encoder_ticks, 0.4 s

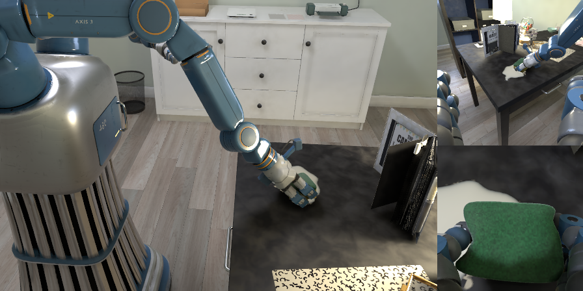R joints -16 90 -36 70 154 22 -59, 689 -102 785, 70 13 -70, 27 -96 10, 70, tips 0 -47 116, 15 46 118, -13 46 117. L joints 49 41 -2 142 -81 -74 74, 373 215 1012, 81 -57 -13, -57 -82 8, 115, tips 0 72 116, 15 -71 117, -15 -71 117. Torso joints 252. Camera 546 -844 1357, -7 85 -53, 100 8 0
1863,3068,1637,2844,3801,2302,1372,70,0,-47,116,15,46,118,-13,46,117,2602,2515,2023,3667,1129,1211,2895,115,0,72,116,15,-71,117,-15,-71,117,252

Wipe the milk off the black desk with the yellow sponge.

2000,3128,1857,2538,3552,2069,1415,56,0,-44,116,15,43,118,-15,43,117,2602,2515,2023,3665,1129,1212,2898,115,0,72,116,15,-71,117,-15,-71,117,252
